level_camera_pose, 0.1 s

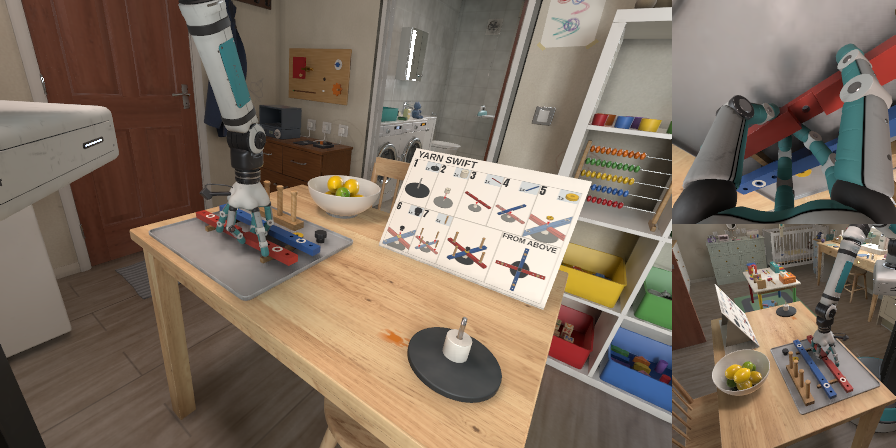R -197 387 764, 0 100 0, 62 0 78, 25, tips 0 -23 146, 89 -29 145, 10 17 146, -10 17 145, -100 -32 140. Base. Camera 1175, 3 40 92, 100 -8 0
R451597441500600500562500578025t500500500i500500500m500500500r500500500l500500500 B500500500

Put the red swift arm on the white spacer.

R451591441500600500562500578010t500525484m495478487r504480489
